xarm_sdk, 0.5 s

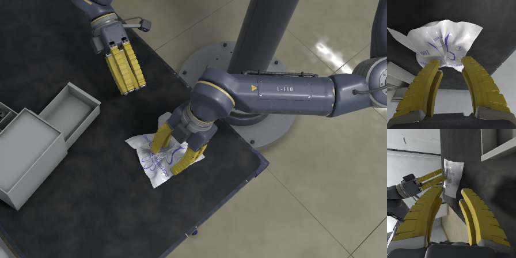R 662 17 85, 28 86 -42, -13 -40 -91, 41. L 716 191 50, 37 -9 -92, 3 100 -9, 46. Camera 1103 449 1115, -40 -22 -89, -68 73 12
right.set_servo_cartesian([662.0, 17.5, 84.5, -114.9, 0.1, -17.8])
right.set_gripper_position(316)
left.set_servo_cartesian([715.7, 191.2, 50.4, -174.7, 21.9, -179.8])
left.set_gripper_position(355)

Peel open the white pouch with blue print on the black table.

right.set_servo_cartesian([662.0, 17.5, 84.5, -114.9, 0.0, -17.8])
right.set_gripper_position(308)
left.set_servo_cartesian([713.9, 224.2, 74.0, -178.3, 20.7, -181.1])
left.set_gripper_position(348)
